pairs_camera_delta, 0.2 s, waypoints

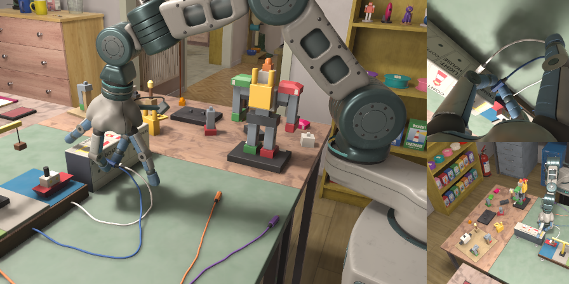R -221 43 816, -20 85 48, -43 36 -82, 8, tips 0 -13 157, 112 0 148, 0 14 157, -116 0 145. Base. Camera 460, 3 -91 -41

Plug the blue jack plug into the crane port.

position x=-4 y=+13 z=+7 rotation rx=-0.5 ry=-0.6 rz=-1.2 grip=-8 thumb thumb_x=+0 thumb_y=+2 thumb_z=-1 index index_x=+0 index_y=+0 index_z=+0 middle middle_x=+0 middle_y=-5 middle_z=-2 ring ring_x=-1 ring_y=+0 ring_z=+0 | base forward=+0 left=+0 turn_left=+0.0
